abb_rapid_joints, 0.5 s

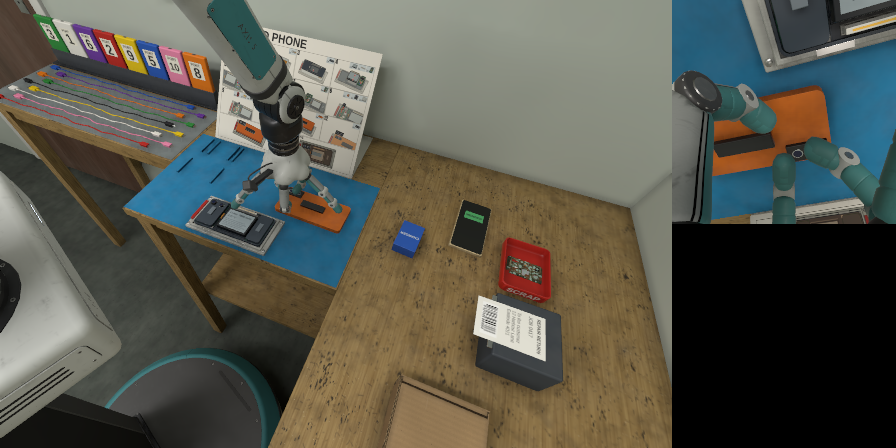R joints -7 40 111 1 29 -37, 544 57 46, 0 0 -100, 73 68 0, 30, tips 0 -23 133, 113 -37 129, 14 19 133, -14 19 133, -113 -36 129. Torso joints 743. Base. Camera 235 -355 604, 47 40 -79, 69 -72 4
MoveAbsJ [-6.5,40.0,111.1,0.6,28.9,-37.0], vmax, fine, tool0;
g_MoveTo 30.0;
Set_thumb [0.0,-22.6,132.9];
Set_index [112.7,-36.5,128.8];
Set_middle [13.8,18.9,132.9];
Set_ring [-13.5,18.7,133.2];
Set_little [-112.5,-36.4,129.2];
Set_torso [742.7];
Set_base [0.0,0.0,0.0];

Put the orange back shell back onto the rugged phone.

MoveAbsJ [-2.4,44.6,103.3,0.3,31.8,-20.4], vmax, fine, tool0;
g_MoveTo 30.2;
Set_thumb [0.0,-22.7,133.0];
Set_index [112.1,-36.4,129.6];
Set_middle [13.8,19.0,132.9];
Set_ring [-13.7,18.8,133.2];
Set_little [-112.6,-36.3,129.1];
Set_base [0.0,0.1,0.0];
